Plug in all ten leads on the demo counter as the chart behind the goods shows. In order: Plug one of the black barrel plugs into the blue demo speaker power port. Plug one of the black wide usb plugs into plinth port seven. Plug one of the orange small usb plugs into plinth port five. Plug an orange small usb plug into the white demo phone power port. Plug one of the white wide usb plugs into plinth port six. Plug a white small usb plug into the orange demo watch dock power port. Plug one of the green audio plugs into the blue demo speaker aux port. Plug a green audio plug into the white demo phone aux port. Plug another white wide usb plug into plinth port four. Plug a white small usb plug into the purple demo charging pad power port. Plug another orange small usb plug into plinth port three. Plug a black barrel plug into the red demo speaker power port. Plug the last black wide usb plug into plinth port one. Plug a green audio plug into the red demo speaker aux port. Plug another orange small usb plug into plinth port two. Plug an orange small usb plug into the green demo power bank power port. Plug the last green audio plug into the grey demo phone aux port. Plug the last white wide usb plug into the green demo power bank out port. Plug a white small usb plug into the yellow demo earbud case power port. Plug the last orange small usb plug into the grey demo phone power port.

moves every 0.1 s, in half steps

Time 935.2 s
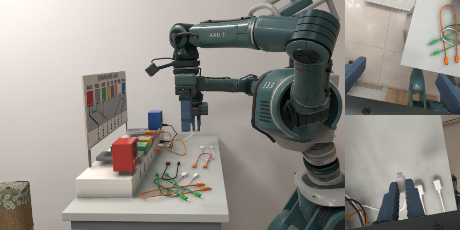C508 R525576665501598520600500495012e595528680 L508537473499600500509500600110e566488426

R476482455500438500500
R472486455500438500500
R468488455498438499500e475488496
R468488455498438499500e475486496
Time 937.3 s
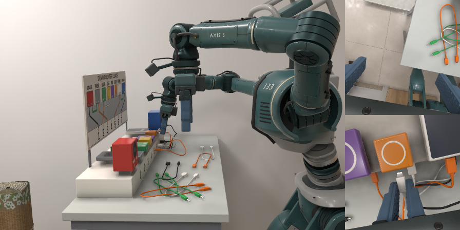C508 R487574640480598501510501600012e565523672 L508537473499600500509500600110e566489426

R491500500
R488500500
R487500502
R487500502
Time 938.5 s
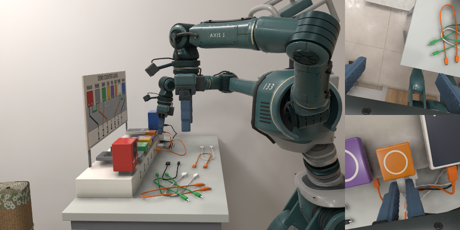C508 R484574641482598501509501600012e562523670 L508537473499600500509500600110e566489426

hold
hold
R498500499500500504500
R500500500
hold
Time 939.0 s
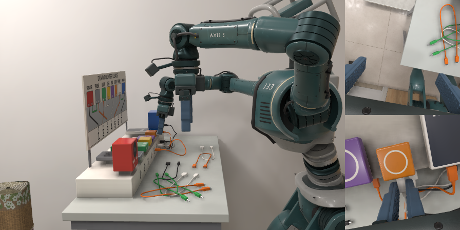C508 R484574641480598501509501600012e563523671 L508537473499600500509500600110e566489426

hold
R501500498500500500514 L495506504500498500460
R501498498500500500511 L493512510500496500460
R503490499 L484522516500490500460
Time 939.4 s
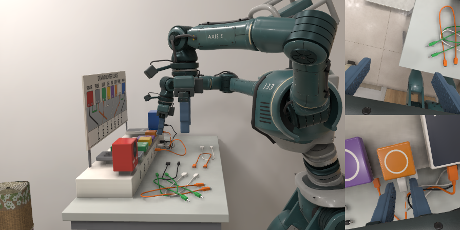C508 R484574640480598501509501600023e563523671 L506539474499600500507500600092e565488427

R505480498 L477532526499486502460
R509468491500504500500 L468540533501482503460
R511462476498512499500 L467546536501480503460
R508470443497528496500 L467548536501480503460
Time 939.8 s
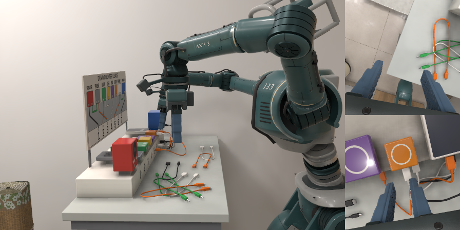C508 R486567636480598501516502599023e563521671 L500548482498600500493500600056e558485432

R502486412498544495500 L467546536501480503461
R497496396497552494500e438476455 L464546537502480501500
R496500393496554495500 L464548537502482501500e449506531
R496500393496554495500 L464548537501484503500e446524521
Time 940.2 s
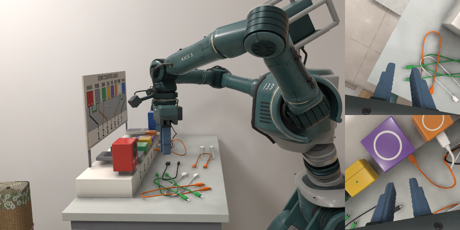C508 R485566614486599506553502585023e551517662 L492558490497600500478500598022e548484440

R497502392493556496500 L465548535499486502500e445534518
R496502391493556496500 L464548533499488502500e450528525
R496500391492554498500 L466548534501490503500e453528527
R496500391492554498500 L468544530e457532520
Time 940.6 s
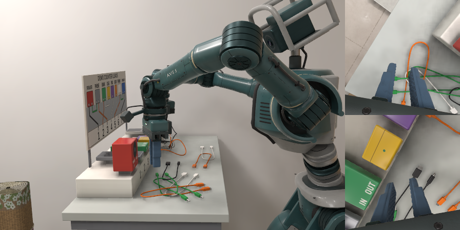C508 R484566590491599506583504556023e537514647 L484569498496600499470500595022e537491446

R496500393494554499500 L471538523502498501500e464526519
R496502391493554501500 L480528516e477514517
R496504393492552502500 L488516509e487508511
R497512405493546501500 L495506504
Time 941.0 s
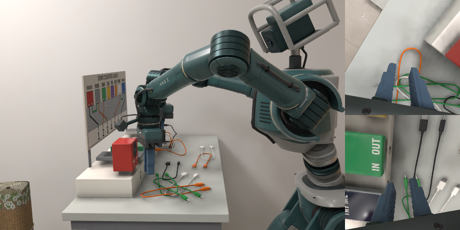C508 R483566566493600504598506519023e528512629 L480574501497600500469499595022e531495449

R496522423493538501500
R498526453495524502500 L500500500
R499524481499512502500
R498514495
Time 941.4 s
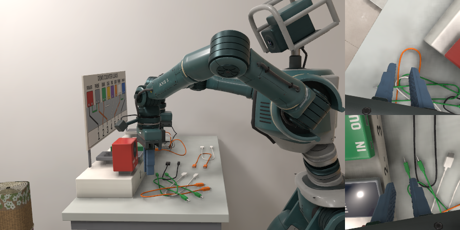C508 R482572558494600503600506503023e524515620 L480574501496600500470499595022e531495450

hold
R500500500
hold
R499502502500498500493 L500502500499500502500
R501514503502496501500 L503518499497498505500
